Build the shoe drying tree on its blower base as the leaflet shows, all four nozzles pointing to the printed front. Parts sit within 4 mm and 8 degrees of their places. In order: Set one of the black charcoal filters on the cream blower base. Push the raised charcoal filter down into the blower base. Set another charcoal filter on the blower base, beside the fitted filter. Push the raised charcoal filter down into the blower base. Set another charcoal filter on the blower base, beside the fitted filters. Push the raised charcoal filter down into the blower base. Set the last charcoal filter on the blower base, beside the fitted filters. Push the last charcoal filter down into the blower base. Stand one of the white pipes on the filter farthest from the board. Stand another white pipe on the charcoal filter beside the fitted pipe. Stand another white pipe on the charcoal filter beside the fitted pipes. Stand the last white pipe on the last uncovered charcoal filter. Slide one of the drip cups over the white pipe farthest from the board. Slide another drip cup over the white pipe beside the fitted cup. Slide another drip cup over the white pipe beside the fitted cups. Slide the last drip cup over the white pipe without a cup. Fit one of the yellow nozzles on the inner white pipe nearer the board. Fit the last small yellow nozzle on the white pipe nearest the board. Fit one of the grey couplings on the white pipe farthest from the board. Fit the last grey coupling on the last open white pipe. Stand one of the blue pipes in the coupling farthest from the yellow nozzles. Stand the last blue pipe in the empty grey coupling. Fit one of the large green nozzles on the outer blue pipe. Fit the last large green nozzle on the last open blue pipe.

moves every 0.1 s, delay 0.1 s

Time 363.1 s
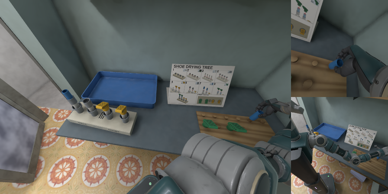C549 R671631338500600500538500592025t515526624i523566625m506567625r490540559l479540553e600596262 E463548

R447489520500497501500
R443491522500496501500t501510498i500495499m500495499r500501498l500501499
R443492523500495501500t501512497i499494498m500494498l500501499
R443492522500494502500
R442492521501492502500r499501499l500501499
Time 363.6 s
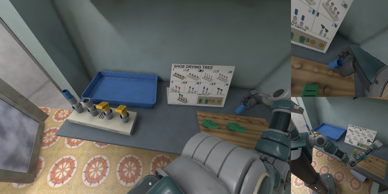C549 R646626348500600500533500594025t515526624i524565625m506567625r490542556l478541551e595604259 E463548

R442492520501491502500
R442492518501491502500r500501499
R442491516501492503500
R441490515501492503500
R441490513501491502500e496503506
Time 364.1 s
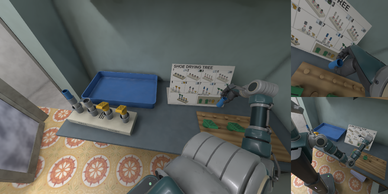C549 R617622356496600501519499598024t515526624i523565625m506567625r490543555l478542551e591609261 E463548

R440490512501491502500
R440490510501491502500
R440490509501491502500
R441489508502491502500
R441489507501491502500
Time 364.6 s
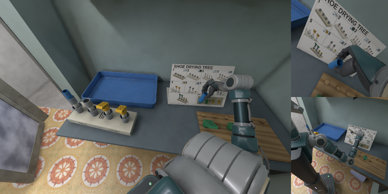C549 R590618361494600502505498600024t515526624i523565625m506567625r490543555l478542550e589610264 E463548

R440489506501491502500
R440490505501491501500
R440489504501491501500
R440489504501491501500t500512497
R440488504501491501500
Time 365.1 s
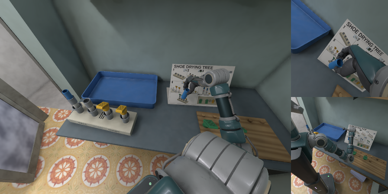C549 R558613364492600502488497599024t515526624i523565625m506567625r490543555l478542550e587610274 E463548

R439489503501491500500
R439488502501490500500
R439488501501490500500e496486532
R440488500501490500500
R440488499501490499500
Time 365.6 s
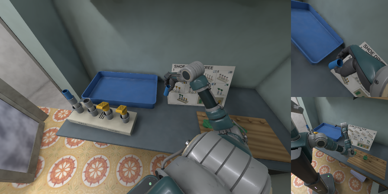C549 R528608366492600503472495596024t515527624i523565625m506567625r490543555l478542550e584604290 E463548

R439488499501490499500
R438487498501490499500
R438487497500489500500
R439487497500489500500
R438487496500489499500e453501533
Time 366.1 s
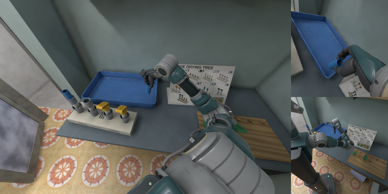C549 R501603365495600502458496591024t515527624i523565625m506567625r490543555l478542550e576597306 E463548

R439487494500489499500e447503529
R439487492500489499500
R440487491501490499500
R441486490501490498500
R441486488500490498500
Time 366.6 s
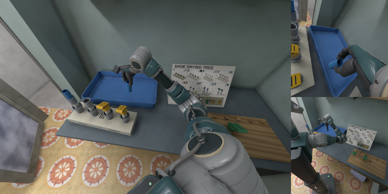C549 R471597363497600501442497581024t515527624i523565625m506567625r490543555l478542550e550597321 E463548

R442486485500490499500
R443487482500491500500
R444486479500492500500
R445486476500494499500
R447486475500496499500
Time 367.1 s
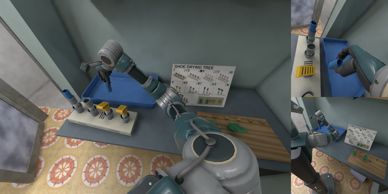C549 R440590355500600500429500570024t515527624i523565625m506567625r490543555l478542550e518591326 E463548

R450487475500497500500
R456490478
R462494481
R472502486
R484512491
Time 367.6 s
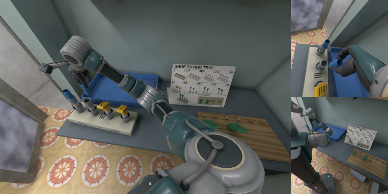C549 R419586346500600500427500568024t515527624i523565625m506567625r490543555l478542550e502587324 E463548

R494513496
R499508498
hold
hold
hold
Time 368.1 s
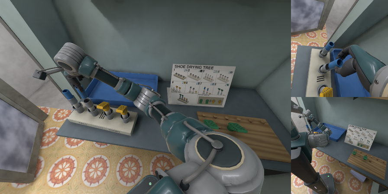C549 R415590344500600500427500568024t515527624i523565625m506567625r490543555l478542550e500589322 E463548

hold
hold
hold
R501500497
R502500497
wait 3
R500504497501500499500
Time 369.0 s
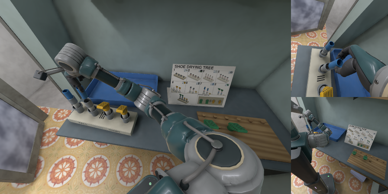C549 R415590344500600500427500568024t515527624i523565625m506567625r490543555l478542550e500589322 E463548

R500509496
R500512496500500499500
R500511497500500499500
R500510498
R500508498
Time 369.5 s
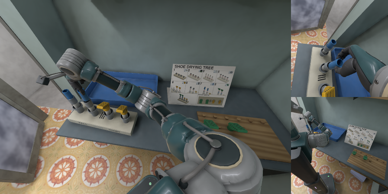C549 R416595343502600500427501568024t515527624i523565625m506567625r490543555l478542550e501591322 E463548

R500506498
R500506498
R500505499
R500504499
hold
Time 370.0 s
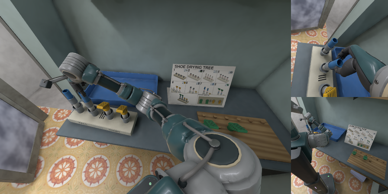C549 R415598343501600500426501568024t515526624i523565625m506566625r490543555l478542550e502593321 E463548

R500503499
hold
hold
R499504499500500498500t501521494i499490498m500491497r499500501l500500501
R498506499500500497500t502531488i498485495m500486494
R498509499t502532487i498484495m500485494
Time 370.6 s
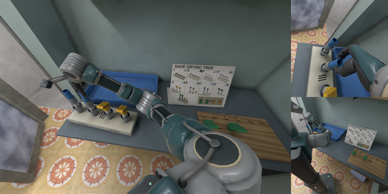C549 R415598343502600501427501568024t515527624i523565625m506566625r490543556l478542551e502593321 E463548

R499512499
R500514499t503531488i498484495m500484494
R501516499r500501499
R501517499
R500518499
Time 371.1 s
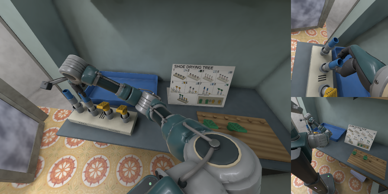C549 R414601344503600501426501568023t514528624i524564625m507566624r490543556l478542551e502594321 E463548

R500518499
R501517499
R501514499t505532488l501500499
R501512499
R501508499
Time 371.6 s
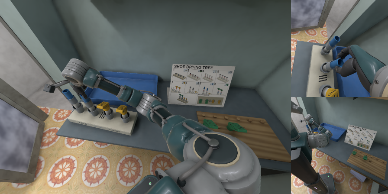C549 R414603344502600501426501568022t513528624i524564625m507566624r490543556l478542551e502595321 E463548

R501504499
R501504499
hold
hold
hold
hold
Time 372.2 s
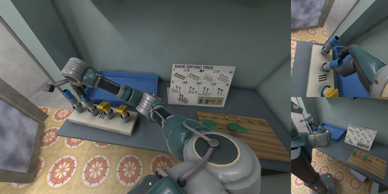C549 R415603344503600501426502568023t514527624i524564625m506566625r490543556l478542551e502595320 E463548

Rt502517495i499492498m499492497
Rt500499500i500499500m500499500
Ri500501500m500501500
Rt500499500i500502500m500502500
Rt500499500i500502500m500502500
Rt500498500i500503500m500503500
Rt501491500i499509500m500508500r500498504l500498503
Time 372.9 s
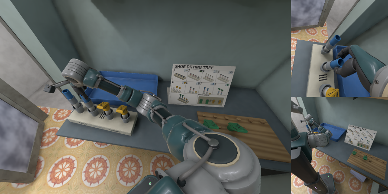C549 R415604343504600500426502568029t513524624i525567625m506569625r490543556l478542551e503595320 E463548

Rt501487500i499515500m500513500r500499503l500499503
Rt501487500i499515500m500514500r500498507l501498506
Rm500508500r500500504l501499503
Rt501496500r500500504l500500502
Rr500500502l500500502
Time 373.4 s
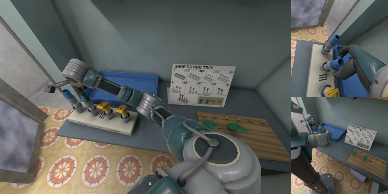C549 R415604343504600500427502568060t514510624i523584625m506584625r490541562l478540556e503595320 E463548

Rr500500502
Rr500500502
Rl500500502
Rr500499501
Rr500499501l501500501
hold
R500492498
R500479498
R508468500
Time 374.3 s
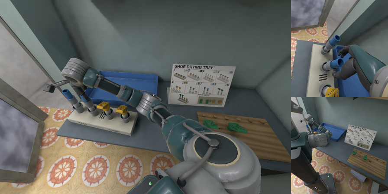C549 R415602343504600500427502568060t515509624i523585625m506584625r490540566l479540559e502595320 E463548

R522465502
R539473504500499500500
R551486506
R558501507501497501500
R559508507502495502500e561515502
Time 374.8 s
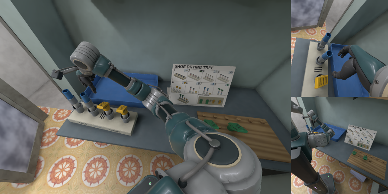C549 R434590346503600501425501566060t515509624i523585625m506584625r490540566l479540559e515593325 E463548

R559511506503493503500e568513498
R559511506503491504500e572511492
R560512506503490505500e575510485
R560511507504490505500e576506478
R560511507505491505500
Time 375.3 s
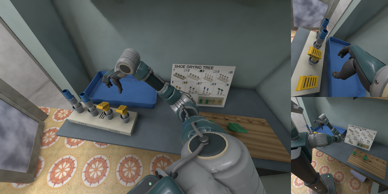C549 R461595349495600506417493555060t515509624i523585625m506584625r490540566l479540559e543598322 E463548

R560511506505491505500
R560512505505491505500e571494460
R560511505505491505500e559498455
R561512504505491504500e544506451
R561512504505492502500e530513452
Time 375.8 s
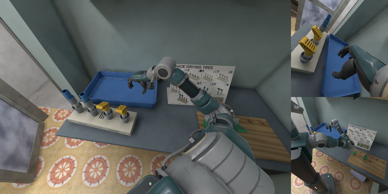C549 R493601353484598514410480538060t515509624i523585625m506584625r490540566l479540559e583598299 E463548

R561513502505493501500
R561513500504493500500
R561513498503493498500
R560512496503493497500
R559513493503494495500
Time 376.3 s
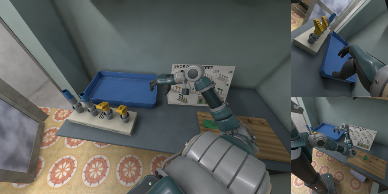C549 R520606354481596518406477525060t515509624i523585625m506584625r490540566l479540559e589604283 E463548

R559513491502495494500
R558513488501495493500
R558513486500495493500
R557513482500495493500
R555513479500495492500
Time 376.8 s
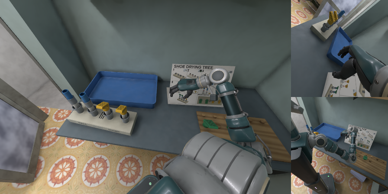C549 R549612350488597521402485515060t515509624i523585625m506584625r490540566l479540559e593605269 E463548

R554513475500495492500
R553513472500495492500
R552513469499496493500e510490471
R551512469499496494500e513484469
R549513470499497495500e510486472
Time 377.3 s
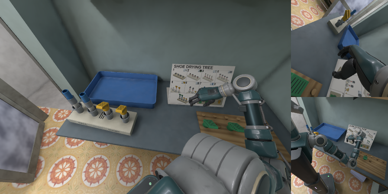C549 R579618336498598521400497506060t515509624i523585625m506584625r490540566l479540559e598601253 E463548

R546515472499497497500e504493477
R538520477e501498483
R528525483500499498500
R516527490
R507525495
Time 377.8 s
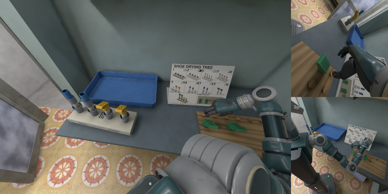C549 R596626327500598522400500503060t515509624i523585625m506584625r490540566l479540559e598600245 E463548

R501518499
hold
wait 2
R498500500
hold
hold
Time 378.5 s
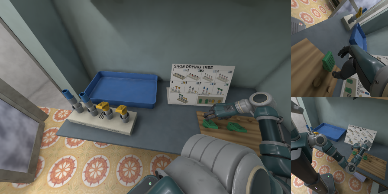C549 R597633326501598521400500503060t515509624i523585625m506584625r490540566l479540559e597601243 E463548

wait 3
R498499501
hold
hold
R498500500
hold
hold
R500510500499504500500
R502520501499506500500
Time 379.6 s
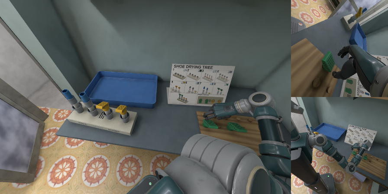C549 R597633326501598521400500503060t515509624i523585625m506584625r490540566l479540559e597601243 E463548

R502527501500506500500
R500527500500504500500
R499523499
R498517500
R499509500
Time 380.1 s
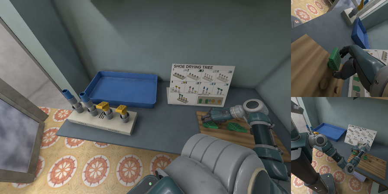C549 R598645326502598520401500511060t515509624i523585625m506584625r490540566l479540559e593606242 E463548

hold
hold
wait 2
Rt500506500i500495500m500495500
hold
Ri500495500
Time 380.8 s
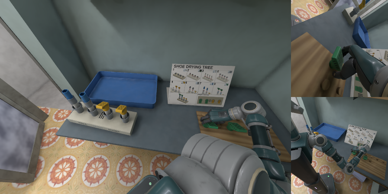C549 R598647326502598520401500511055t515511624i523582625m506582625r490540566l479540559e593606242 E463548

Rt500504500i500495500m500496500
Rt500504500i500495500m500496500
Rt500504500i500495500m500496500
Rt500504500i500501500m500501500
R499500500t500505500i500498500m500498500
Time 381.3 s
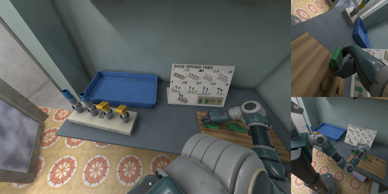C549 R598647326502598520401500511045t515516624i524577625m506577625r490540566l479540559e593606242 E463548

Rt501516498i499492499m500493499r500500498l500500498
Rt502525494i499486498m499487497r500500497
R499496500t502527493i499485497m499486496l501500497
R499490500t502528492i499484497m499485496r500500497
R498483501i499483497r500500497l501501498
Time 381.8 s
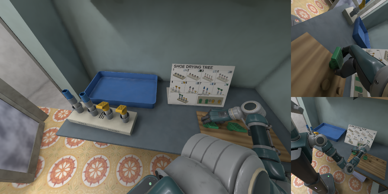C549 R598646326502598520401500511042t515519624i524576625m506576625r490540563l479540557e593606242 E463548

R496478501m500485496l500500498
R489475506r500500497l500500498
R478475513
R466477521501501501500t503529492i498485497r500501497l500501498
R456481526501502502500
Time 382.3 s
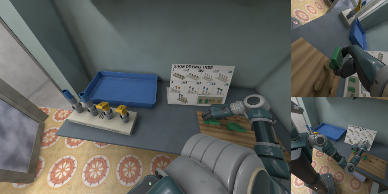C549 R594636329502598520401500511041t515519624i524575625m507575625r490540559l479540554e595604244 E463548

R451483528501503503500
R450484528501504503500r500501498l500501498
R450484527501505504500
R449483525501506504500
R447483523501506505500r499502499
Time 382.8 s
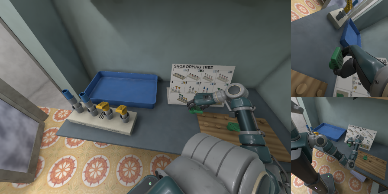C549 R569627343499598522402495517041t515519624i524575625m506575625r490542556l478542551e593607256 E463548

R446483520502506505500
R446483517502506505500
R446482514502506505500
R445482512501506505500
R444482510501506505500
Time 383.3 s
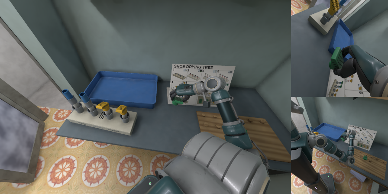C549 R545619352494597524404488527041t515519624i524575625m506575625r490543556l478542551e590609265 E463548

R444482508501505504500
R444482506501504503500
R443482504501503503500
R443482502501502502500
R443482501
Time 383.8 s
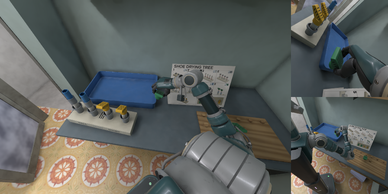C549 R517611356491596526408482535041t515519624i524575625m506575625r490543556l478542551e586608280 E463548

R442481500
R442481499500500500500
R442482498499499499500e467489546
R442482497499497498500e457493544
R441482496499496497500e448495541
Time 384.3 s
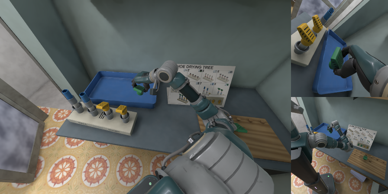C549 R489602357492596526408483536041t515519624i524575625m506575625r490543556l478542551e576602303 E463548

R441481495499496496500e443495537
R442481494499496496500e439494532
R442481494499495496500
R443481494499495496500
R443481493499495496500
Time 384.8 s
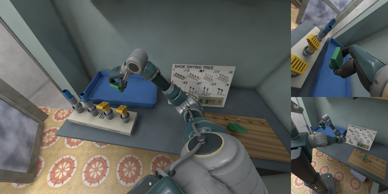C549 R460594355497597523405490530041t515519624i524575625m506575625r490543556l478542551e546599321 E463548

R443482492499496496500
R443482492499496497500
R444482492499497497500
R444482492499497497500
R444482492500498498500
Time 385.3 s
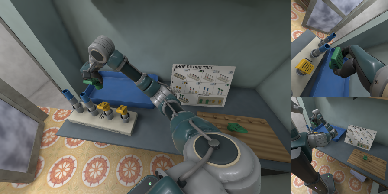C549 R432586352503598521403498524041t515519624i524575625m506575625r490543556l478542551e516589327 E463548

R444483492500498499500
R444483492e455471493
R445484492e460466493
R448486493e462467490
R455494494
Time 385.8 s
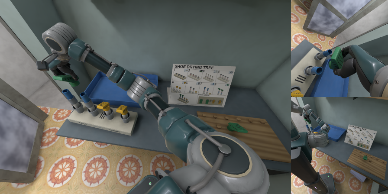C549 R402577349505598520402501521041t515519624i524575625m506575625r490543556l478542551e488571323 E463548

R463506495
R475516496
R488520498
R497516499
hold
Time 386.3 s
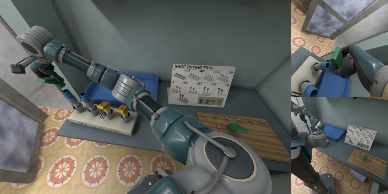C549 R388582348505598520402500521041t515519624i524575625m506575625r490543556l478542551e481570319 E463548

R501501498
hold
hold
hold
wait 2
R501499498
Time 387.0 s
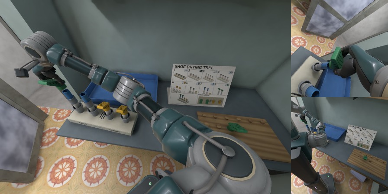C549 R388583348504598520402500521041t515519624i524575625m506575625r490543556l478542551e482571319 E463548

R501499497
hold
hold
hold
R501504499
R501508499
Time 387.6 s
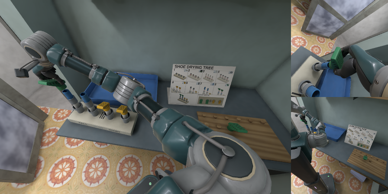C549 R388583348504598520402500521041t515519624i524575625m506575625r490543556l478542551e482571319 E463548

R501511499499500500500
R501510499
R500509499
R500508498
R500508498
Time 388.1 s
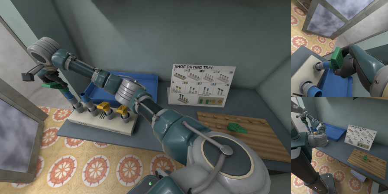C549 R389589348504598519402500521041t515519624i524575625m506575625r490543556l478542551e483574319 E463548

R500508498
R500509499
R500510499
R500509499
R500507499
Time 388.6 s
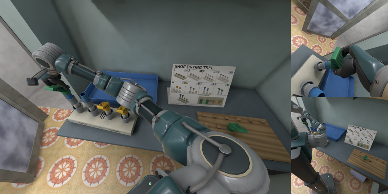C549 R389593348504598519402500521041t515519624i523575625m506575625r490543556l478542551e484576318 E463548

R500505499
R500504499
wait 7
R500501499
R499500499
hold
